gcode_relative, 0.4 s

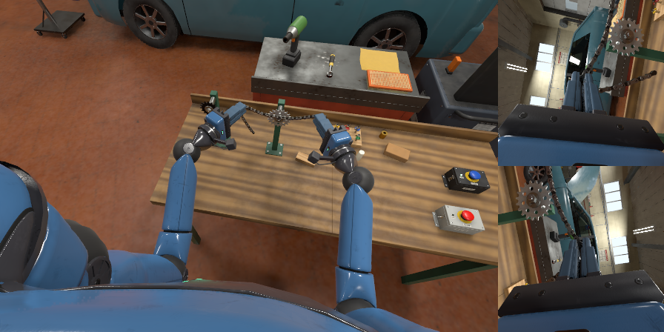R 645 -74 375, 86 51 0, 0 0 100, 8. L 635 173 374, 88 -47 0, 0 -1 -100, 8. Base. Camera 99 17 917, 52 12 -85, 23 -97 0

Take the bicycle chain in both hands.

T1 G91 G1 X46.3 Y13.2 Z-4.1 A0.1 B-0.1 C1.3 S0.0
T2 G91 G1 X43.3 Y12.6 Z-3.6 A-0.1 B0.0 C1.1 S0.0
